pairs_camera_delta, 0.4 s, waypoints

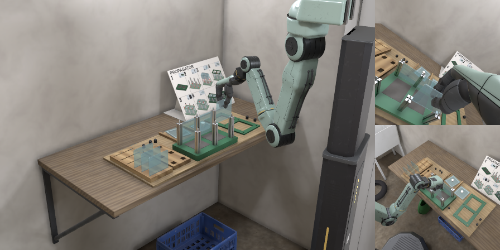R 173 -100 2203, -3 90 44, -65 -36 67, 0, tips 19 46 148, 31 62 150, 9 64 149, -13 51 67. Base. Camera 1913, 0 -91 -41

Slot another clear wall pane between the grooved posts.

position x=+0 y=+7 z=+3 thumb thumb_x=+3 thumb_y=+16 thumb_z=-5 index index_x=-2 index_y=-9 index_z=-3 middle middle_x=-1 middle_y=-6 middle_z=-2 ring ring_x=+0 ring_y=-1 ring_z=+0
